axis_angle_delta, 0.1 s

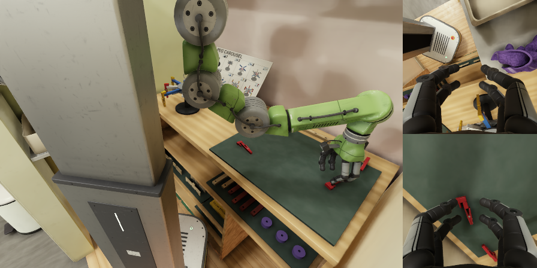R 85 -646 56, 0 1 -100, 97 25 0, 39, tips 18 -30 147, 18 26 147, -18 26 147, -18 -25 146. L 337 170 157, 2 -5 -100, 91 41 0, 39, tips 18 27 147, 18 -27 146, -18 -27 147, -18 27 146. Base. Camera -433 -276 558, 79 12 -60, 16 -99 0

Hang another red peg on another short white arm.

right position: -0.7 0.5 0.2; rotation: 0.00 0.00 1.00 22.5; gripper: 3.5; thumb: 0.0 0.5 -0.1; index: 0.0 -0.3 -0.1; middle: 0.0 -0.4 -0.1; ring: 0.0 0.3 -0.1
left position: 0.0 0.0 0.0; gripper: 3.9; thumb: 0.0 0.1 -0.1; index: 0.0 0.0 0.0; middle: 0.0 0.0 0.0; ring: 0.0 0.0 0.0
base: 0.0 0.0 0.0
